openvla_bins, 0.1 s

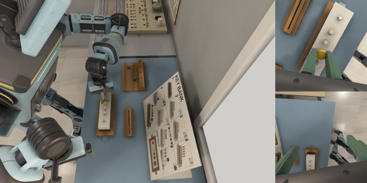R -206 223 586, -2 57 82, -94 26 -20, 110. L -168 45 935, 6 74 67, -95 24 -19, 20. Base. Camera 920, 2 -56 -83

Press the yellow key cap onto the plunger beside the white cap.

128 128 128 128 128 128 255 128 130 129 128 128 128 1 128 128 128
